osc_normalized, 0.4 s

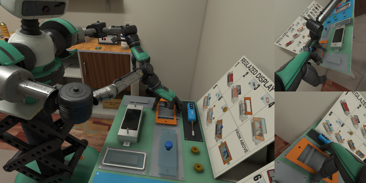R 632 48 13, 2 0 -100, 100 1 2, 96, tips 15 -12 123, 24 106 124, 7 107 125, -10 40 67, -21 39 60. L 482 184 122, 1 -1 -100, -70 71 -1, 42, tips 15 -18 124, 24 -75 125, 6 -76 125, -10 -40 66, -21 -39 60. Base. Camera 595 -656 513, -12 85 -51, 99 15 1

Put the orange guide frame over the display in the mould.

[-0.006, -0.006, 0.020, -0.012, 0.008, 0.000, -0.82, -0.001, 0.063, 0.020, 0.000, -0.046, 0.013, -0.002, -0.057, 0.006, 0.000, 0.010, -0.017, -0.004, 0.002, -0.017, 0.000, 0.000, 0.000, 0.000, 0.000, 0.000, 0.11, 0.000, 0.000, 0.000, 0.000, 0.000, 0.000, 0.000, 0.000, 0.000, 0.000, 0.000, 0.000, 0.000, 0.000, 0.000, 0.000, 0.000, 0.000]
